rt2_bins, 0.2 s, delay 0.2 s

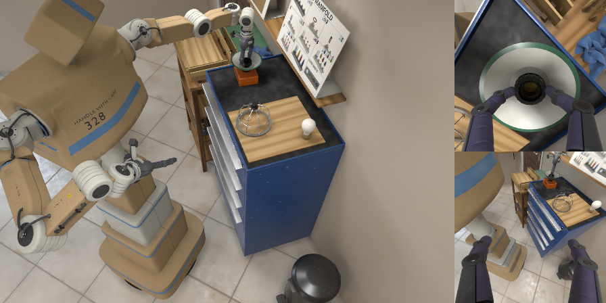R 316 -72 340, -24 73 -64, 94 34 4, 126, tips 0 -74 146, 0 74 147. L 238 758 112, -1 0 -100, 0 100 0, 48, tips 0 32 146, 0 -32 147. Base. Camera 862 -518 1227, -31 52 -79, 88 48 -3

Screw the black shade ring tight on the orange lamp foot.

0 128 128 128 128 128 128 0 128 128 128 128 128 128 128 128 128 128 128 121 156 128 138 130 128 114 131 128 128 128
